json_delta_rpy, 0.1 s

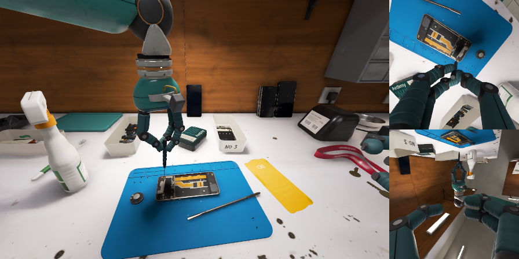R 338 -223 932, 50 87 0, -87 50 -1, 33, tips 0 -26 130, 12 25 131, -12 24 131. L 473 67 861, 0 1 -100, -55 84 1, 0, tips 0 9 145, 12 -7 147, -12 4 143. Base. Head -1 29. Camera 199 -1 1047, 88 -1 -48, -1 -100 0

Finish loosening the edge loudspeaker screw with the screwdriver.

{}
